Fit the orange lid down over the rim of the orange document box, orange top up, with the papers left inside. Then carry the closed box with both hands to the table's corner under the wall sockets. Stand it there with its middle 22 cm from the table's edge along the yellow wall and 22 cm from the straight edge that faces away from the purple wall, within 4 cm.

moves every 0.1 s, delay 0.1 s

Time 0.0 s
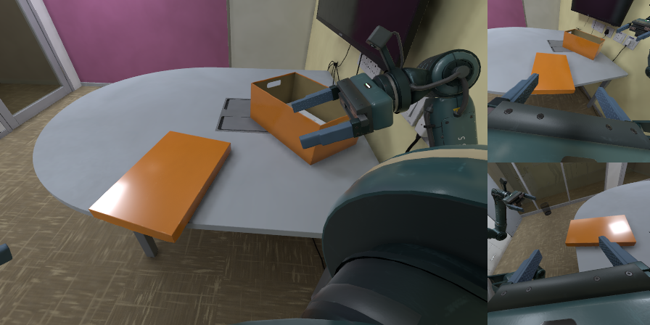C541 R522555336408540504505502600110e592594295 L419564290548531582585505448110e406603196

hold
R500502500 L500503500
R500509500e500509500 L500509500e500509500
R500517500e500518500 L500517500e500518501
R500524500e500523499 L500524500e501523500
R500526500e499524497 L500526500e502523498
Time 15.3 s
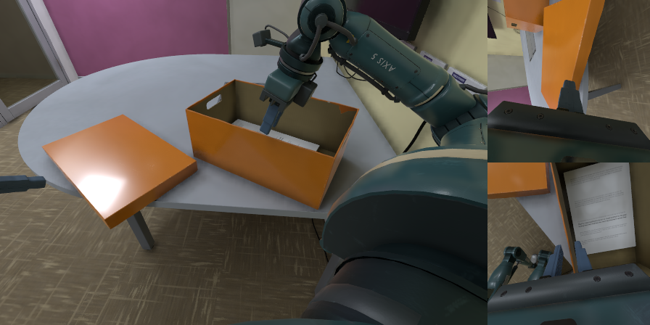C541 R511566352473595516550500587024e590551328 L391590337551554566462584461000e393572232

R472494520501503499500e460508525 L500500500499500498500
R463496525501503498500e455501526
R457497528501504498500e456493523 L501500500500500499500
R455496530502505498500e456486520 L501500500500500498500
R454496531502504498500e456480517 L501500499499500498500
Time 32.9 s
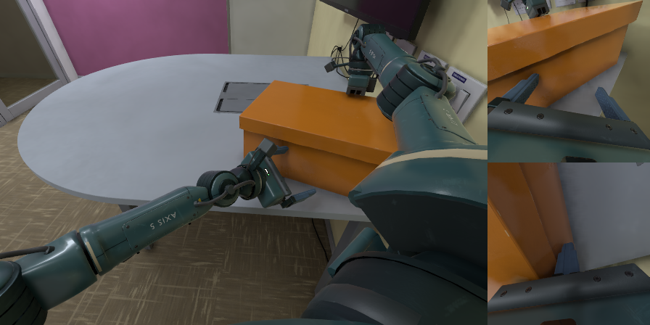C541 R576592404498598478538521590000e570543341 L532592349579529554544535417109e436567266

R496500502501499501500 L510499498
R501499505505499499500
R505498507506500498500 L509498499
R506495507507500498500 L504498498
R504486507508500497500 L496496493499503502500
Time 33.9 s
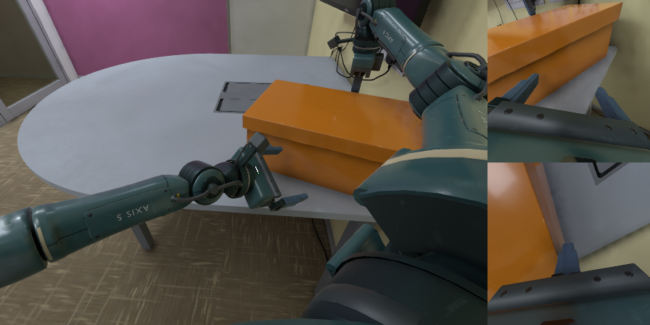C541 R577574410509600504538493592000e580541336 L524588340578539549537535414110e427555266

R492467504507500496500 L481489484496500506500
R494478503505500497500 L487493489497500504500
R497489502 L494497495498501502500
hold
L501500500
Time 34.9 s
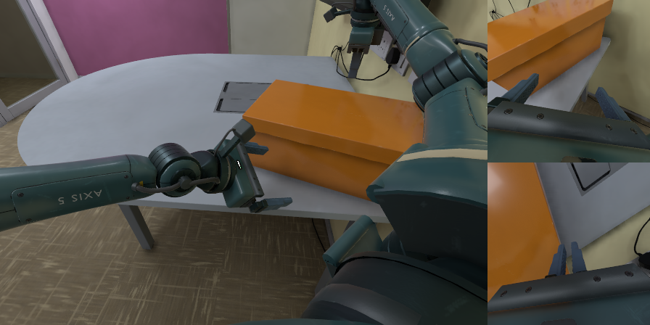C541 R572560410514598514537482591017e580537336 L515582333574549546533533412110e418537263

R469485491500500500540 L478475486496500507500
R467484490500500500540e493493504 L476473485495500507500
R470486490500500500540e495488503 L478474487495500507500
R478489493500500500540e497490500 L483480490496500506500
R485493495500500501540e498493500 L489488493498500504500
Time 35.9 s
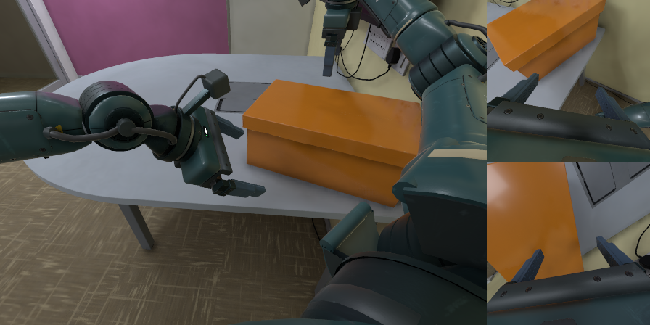C541 R554551404514598514538482591107e577532337 L502566325565564541529530409110e410519255

hold
hold
hold
hold
hold
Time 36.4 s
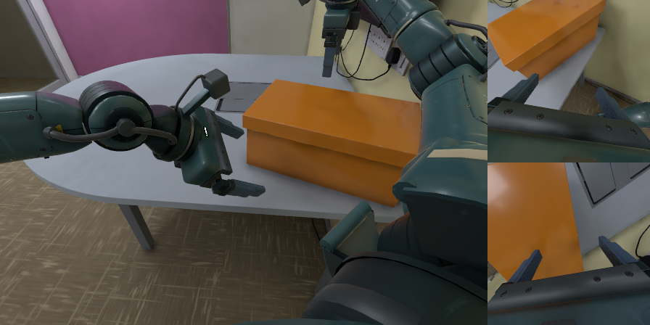C541 R554551404513598514537482591110e577532337 L502566325565564541529530409110e410520255

hold
hold
hold
hold
hold
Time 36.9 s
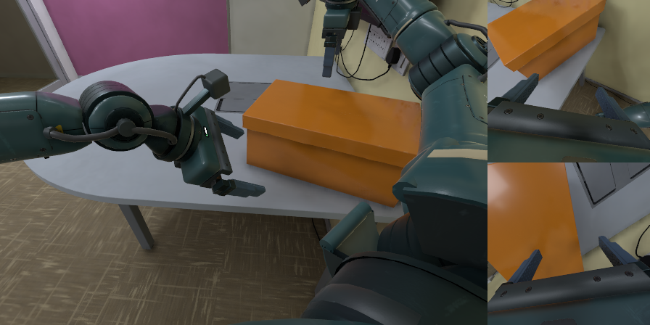C541 R554551404514598514537482591110e577532337 L502566325565564541529530409110e410520255

done
